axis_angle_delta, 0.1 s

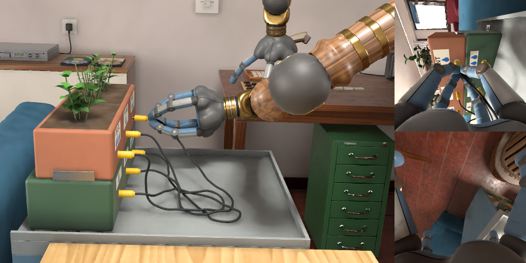R 474 -336 156, -6 -22 -97, 24 94 -23, 195, tips 0 -136 159, 137 0 162, 0 138 162, -139 0 162. L 776 34 138, 97 15 -18, -2 -72 -70, 2, tips 0 11 178, 10 0 177, 0 -10 178, -12 0 178. Camera 495 1308 510, 13 -95 -30, -99 -14 3

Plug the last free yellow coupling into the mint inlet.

right position: 0.0 0.0 0.0; thumb: 0.0 0.0 0.0; index: 0.1 0.0 -0.1; middle: 0.0 0.0 0.0; ring: 0.0 0.0 0.0
left position: 0.0 0.0 0.0; gripper: 0.0; thumb: 0.0 -1.5 -0.9; index: -1.9 0.0 -1.2; middle: 0.0 2.1 -1.4; ring: 2.1 0.0 -1.3
